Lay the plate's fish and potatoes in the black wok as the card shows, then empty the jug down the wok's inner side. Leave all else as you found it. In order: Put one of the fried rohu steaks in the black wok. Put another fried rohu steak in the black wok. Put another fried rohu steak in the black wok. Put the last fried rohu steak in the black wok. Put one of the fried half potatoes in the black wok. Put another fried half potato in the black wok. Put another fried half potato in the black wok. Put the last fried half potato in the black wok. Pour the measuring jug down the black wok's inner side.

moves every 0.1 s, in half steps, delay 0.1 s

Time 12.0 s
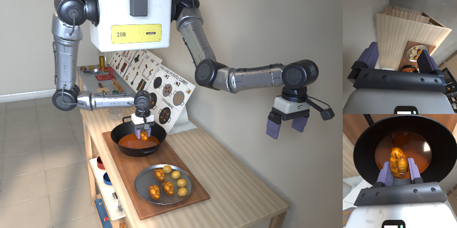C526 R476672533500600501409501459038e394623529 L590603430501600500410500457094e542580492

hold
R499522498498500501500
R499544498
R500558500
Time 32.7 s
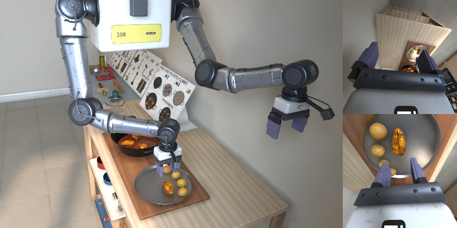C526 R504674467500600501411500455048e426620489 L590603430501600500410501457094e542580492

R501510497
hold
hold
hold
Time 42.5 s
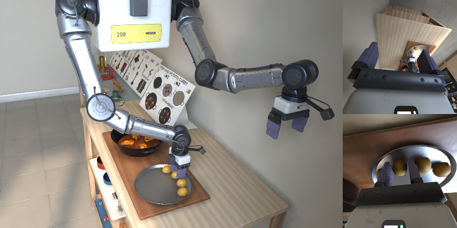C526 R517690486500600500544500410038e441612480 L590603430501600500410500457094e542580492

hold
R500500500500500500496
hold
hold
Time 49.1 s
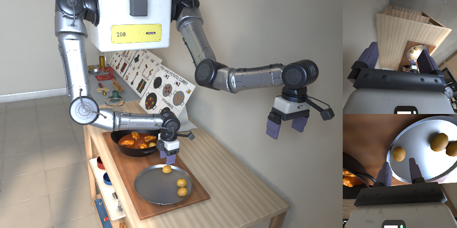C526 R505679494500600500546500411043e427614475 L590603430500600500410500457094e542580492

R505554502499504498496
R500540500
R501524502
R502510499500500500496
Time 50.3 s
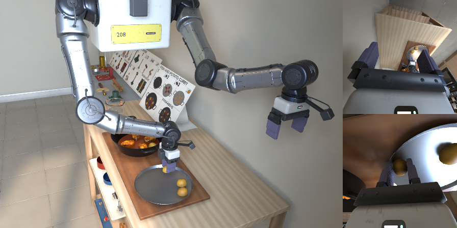C526 R507690494500600500544500410032e431615480 L590603430501600500410500457094e542580492

hold
R499492498500500500500
R499482498
R500462500
R499448503
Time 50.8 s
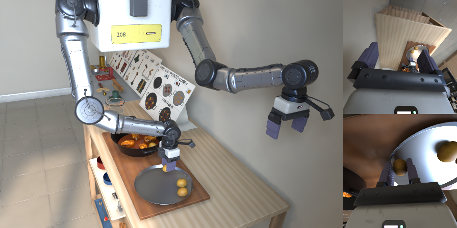C526 R506687494500600500544500410032e431615479 L590603430500600500410500457094e542580492

R496434506500498500500
R493430514500496500500
R490440522500494500500
R488458527501492502500
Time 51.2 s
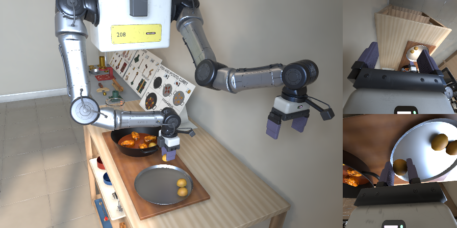C526 R505673496501600499546499411032e428614475 L590603430500600500410500457094e542580492

R491480519
R497494508
hold
hold
hold
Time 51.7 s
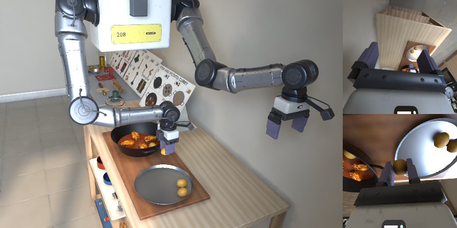C526 R504669499500600500548500412032e427614475 L590603430500600500410500457094e542580492

R491490524502490499500
R478480554501480497500
R463480587500472500500
R454488607500468500500
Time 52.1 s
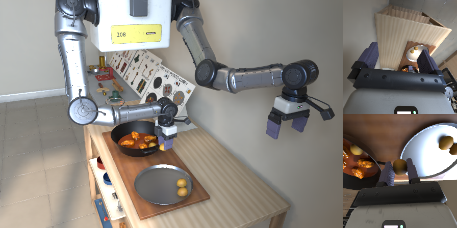C526 R501667507501600500556500417032e426614475 L590603430500600500410500457094e542580492

R451494619500464500500
R447498621500462500500
R447500621500462500500e506514537
R447502621501462502500
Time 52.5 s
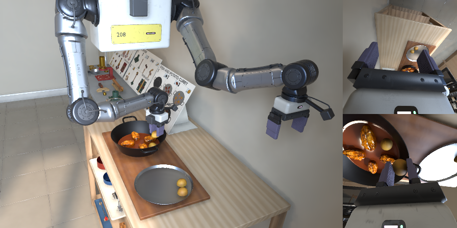C526 R490666531501600500576499435032e424618482 L590603430500600500410500457094e542580492

R450510617501462502500
R450522613500464500500
R457542594500470500506
R468560574500476500500
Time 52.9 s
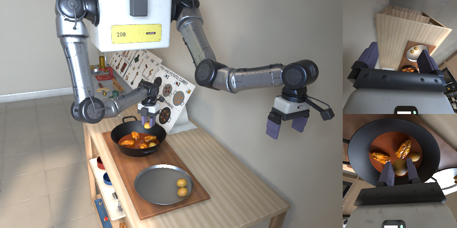C526 R480669555501600500590499457032e426621492 L590603430500600500410500457094e542580492

R482570543500486500500
R493570519
R498560501
R500548500
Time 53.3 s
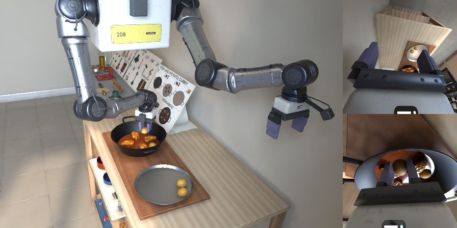C526 R477683563500600500594499465032e426623500 L590603430501600500410500457094e542580492

R502532499
R502518499502500499510
R499508498500500500507
hold
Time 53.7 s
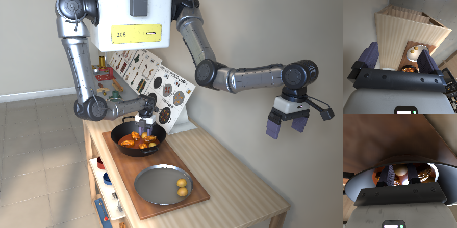C526 R477689563501600500594499465032e426623502 L590603430501600500410500457094e542580492

hold
hold
hold
R500488500503500501500
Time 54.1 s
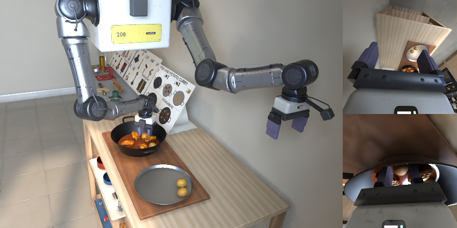C526 R477690563501600500594499465039e426623502 L590603430500600500410500457094e542580492

R500472500
R501450497
R504432494e508494479
R512424473498504501500
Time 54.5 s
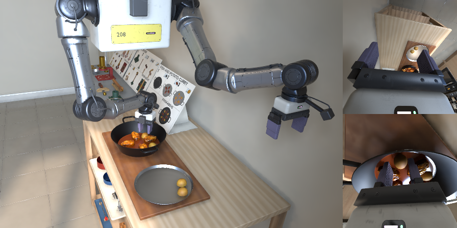C526 R477682563500600501594500465039e426623501 L590603430500600500410500457094e542580492

R522426446500508500500
R531446413500512500500
R539468392500516500500
R544488381498518501500
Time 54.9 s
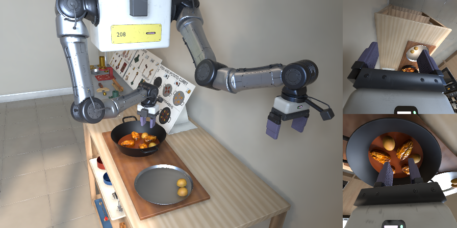C526 R482669550500600501591500459039e426620491 L590603430500600500410500457094e542580492

R546498380498518501503
R548500379500518500500
R546500380500518500500
R546500380500516500500
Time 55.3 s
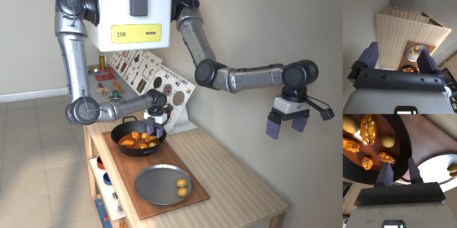C526 R491668525500600501585500448039e425616478 L590603430501600500410500457094e542580492

R546502380500518500500e509470448
R546500380500518500500
R546500380500518500500
R544500381500516500500
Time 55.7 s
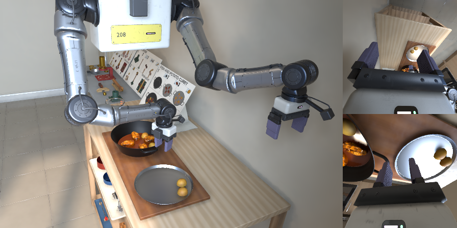C526 R501668500500600501578501437042e427610468 L590603430501600500410500457094e542580492

R544502379500518500500
R544504381500518500500
R546508384499518498500
R544518390497516499500
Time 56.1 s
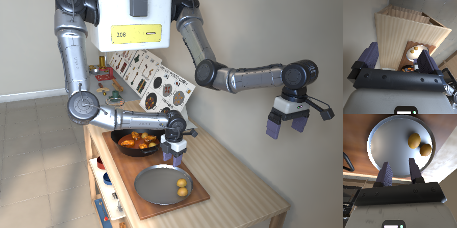C526 R510669475500600501569501428042e431604462 L590603430501600500410500457094e542580492

R537530402498514501500
R524534436500508500500
R513532470499504498500
R503522492
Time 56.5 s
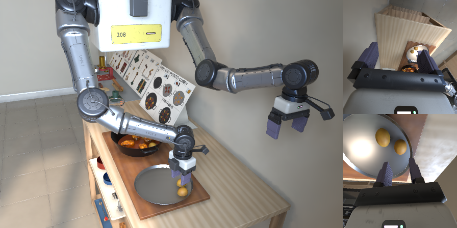C526 R517674457500600501563501422042e440601461 L590603430501600500410500457094e542580492

R502510499
hold
hold
hold
R502520504498514501500
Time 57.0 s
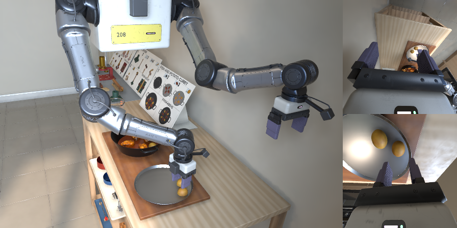C526 R518677457500600501563500422042e441601462 L590603430501600500410500457094e542580492

R503542507498528501500
R504556509498524501500
R502554504500510500496
R500540500500502500500
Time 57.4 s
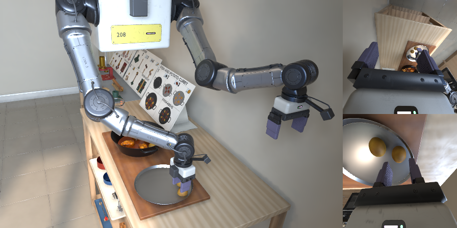C526 R518684458500600500552500414042e444603467 L590603430501600500410500457094e542580492

R500524500
hold
hold
R498502501500500500496
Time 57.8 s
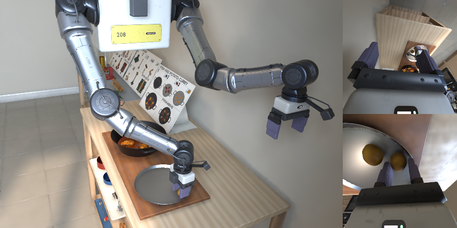C526 R518690458500600500551500414038e448604470 L590603430501600500410500457094e542580492

hold
R500502500500500500496
hold
hold
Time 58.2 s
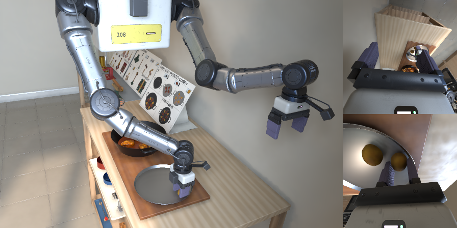C526 R518690458500600500551500414033e448604470 L590603430501600500410500457094e542580492

hold
R498500501501500502496
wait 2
R500492500
R500480500
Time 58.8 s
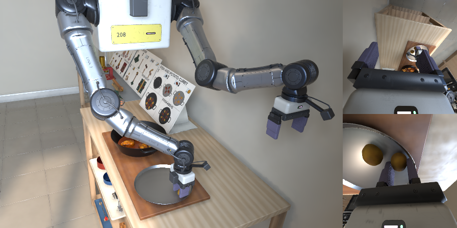C526 R518690458500600500551500414032e448604470 L590603430501600500410500457094e542580492

R500462500
R500446500
R495434504e468486464
R492432510500498500500
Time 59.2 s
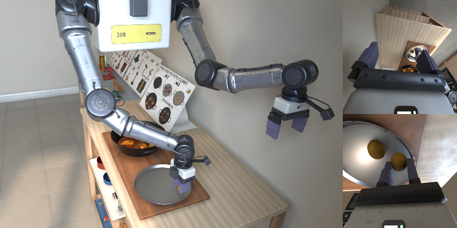C526 R518682458500600500551500414032e444603467 L590603430500600500410500457094e542580492

R485442520500494500500
R480458524502492499500
R486478517
R494494507
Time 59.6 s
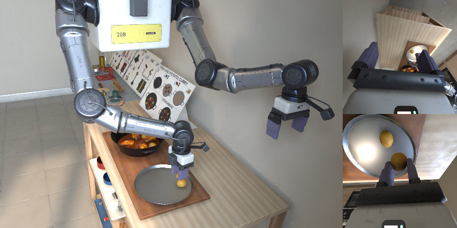C526 R515670461500600500554500416032e437602461 L590603430500600500410500457094e542580492

hold
hold
R485490520500494500500
R466480542500486500500
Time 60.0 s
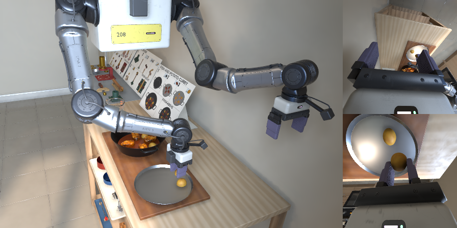C526 R514669462500600500554500416032e436602461 L590603430500600500410500457094e542580492

R442482570500480500500
R428490588501474502500
R419496601501472502500
R417498602500470500500
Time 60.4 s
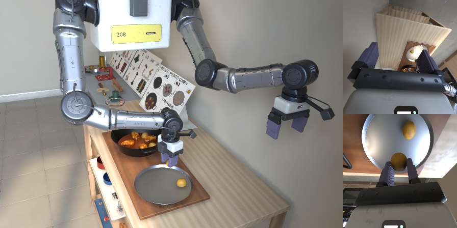C526 R504666475500600500565500424032e425604460 L590603430500600500410500457094e542580492

R416500600500470500500
R418502599501472502500e453512513
R417502602501472502500e458512515
R419504601500470500500
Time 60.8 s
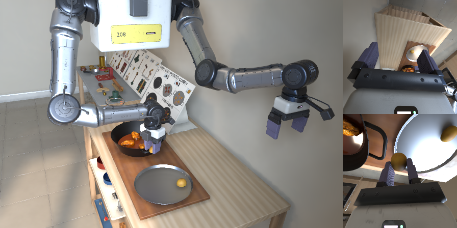C526 R486666496500600500580500439032e413607463 L590603430500600500410500457094e542580492

R420512598500472500500
R424524594501474502500
R436544577501478502500
R451560562502482499500
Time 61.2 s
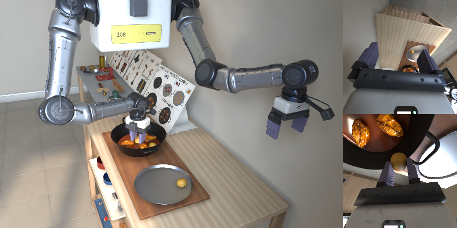C526 R470668517500600499590500457032e406611468 L590603430500600500410500457094e542580492

R472570535502490499500
R489568514500496500500
R499558503
R500546500
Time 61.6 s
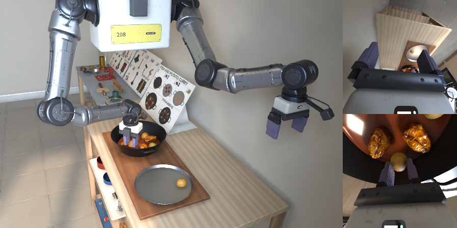C526 R463682526500600500594500465032e403614474 L590603430500600500410500457094e542580492

R499532498
R499518498500500500510
R500508500500500500507
hold
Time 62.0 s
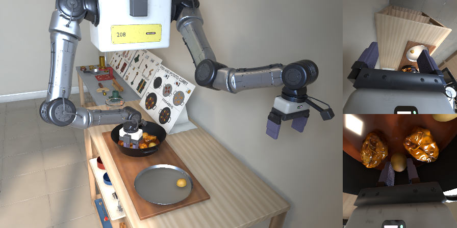C526 R463689525500600500594500465032e404615476 L590603430501600500410500457094e542580492

hold
hold
hold
hold
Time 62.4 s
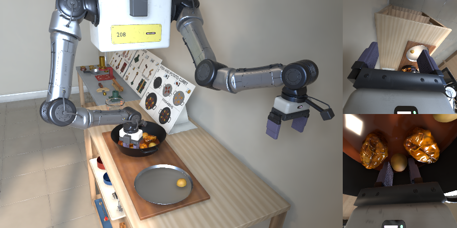C526 R463690526500600500594500465039e404616477 L590603430500600500410500457094e542580492

hold
R500488500
R502472499
R502448499
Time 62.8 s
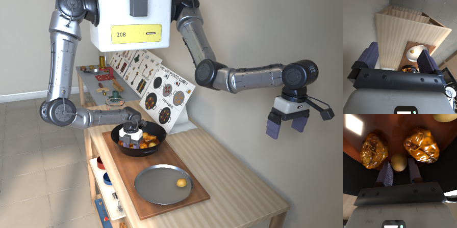C526 R463689526500600500594500465039e404615476 L590603430500600500410500457094e542580492

R504428494500502500500e499486474
R522422477500512500500
R545426455500524500500
R569448434500536500500
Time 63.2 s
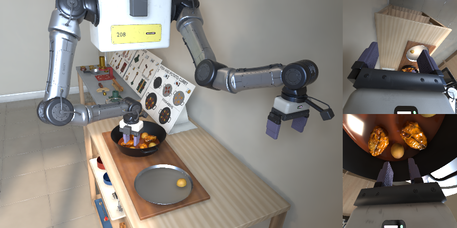C526 R465675524500600500592500462039e404613472 L590603430500600500410500457094e542580492

R583470416500544500503
R592488407500548500500
R594496407500550500500
R594498407500550500500
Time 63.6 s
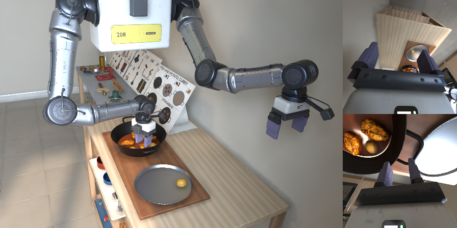C526 R481668508500600500577500436039e410611468 L590603430501600500410500457094e542580492

R594500407500548500500
R594502407500548500500
R594508407499548498500e572488498
R586518414499546498500
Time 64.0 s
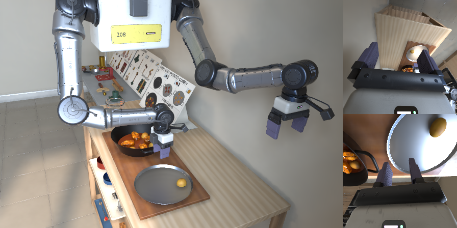C526 R500668488499600501550501413042e422610468 L590603430501600500410500457094e542580492

R575528424497540499500
R552534450497528499500
R526532475499514498500
R507524490
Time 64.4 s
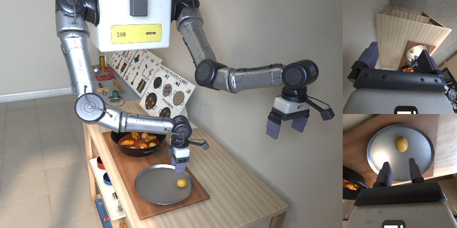C526 R516673473500600500523500403042e436608470 L590603430501600500410501457094e542580492

hold
hold
hold
R503506501498482501500
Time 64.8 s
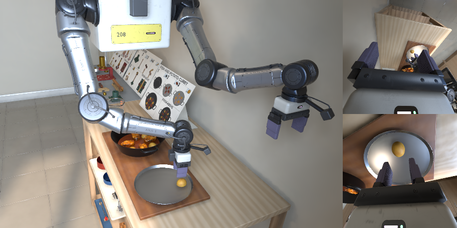C526 R517676471500600500521500402042e438608471 L590603430501600500410500457094e542580492

R504512500499466503500
R506528499498460501500
R506544499500466500500
R503552503500478500500
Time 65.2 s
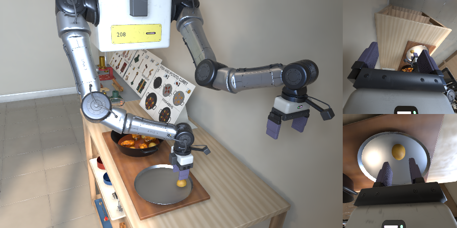C526 R518680471500600499542500409042e440607470 L590603430501600500410500457094e542580492

R503550501500492500496
R500536500
R499522498
R500508500500500500496
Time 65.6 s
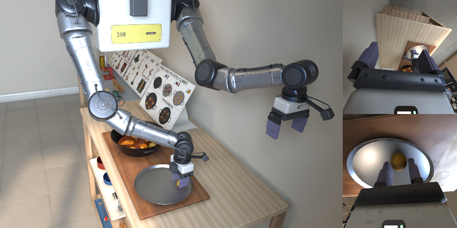C526 R518689471499600500548500412038e445608474 L590603430501600500410500457094e542580492

hold
R500500500500500500496
hold
R500500500500500500496
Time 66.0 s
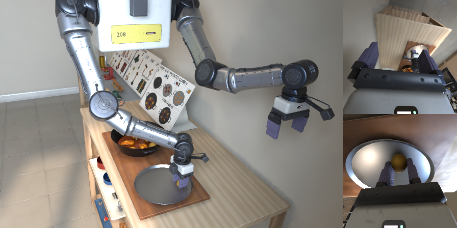C526 R518690471499600500548500412033e445608475 L590603430501600500410500457094e542580492

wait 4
R500492500
R500480500499500498500
R499462498
R498446501
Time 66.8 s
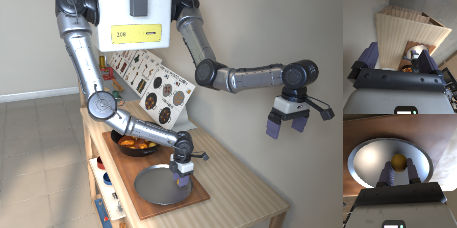C526 R518687471500600499548499412033e444608474 L590603430500600500410500457094e542580492

R495434504502502499500
R492430510502504499500e473490470
R484442518501506502500e474494477
R480458523501508502500
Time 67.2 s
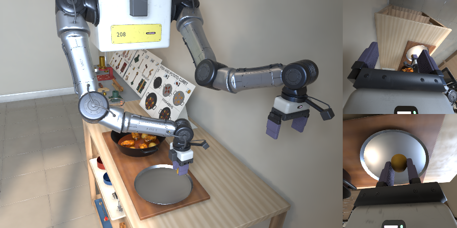C526 R517673473501600500546499411033e438607468 L590603430500600500410500457094e542580492

R486478517
hold
R501500502
hold
